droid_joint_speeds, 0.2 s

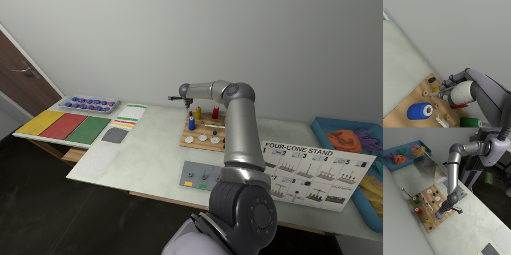R joints 122 55 26 70 82 46 -105, 567 -489 195, 1 0 -100, 59 -80 0, 0, tips 13 32 104, 20 45 105, 6 44 106, -8 35 51. Torso joints 824. Base. Head -45 49. Camera 106 -59 715, 46 -47 -75, -71 -70 0

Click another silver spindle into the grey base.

[0.50, 0.06, -0.12, 1.05, -0.53, 0.42, 0.79, 1.00, 0.000, 0.000, 0.000, 0.000, 0.000, 0.000, 0.000, 0.000, 0.000, 0.000, 0.000, 0.000, 0.006, 0.000, 0.000, 0.00, 0.00, 0.00]
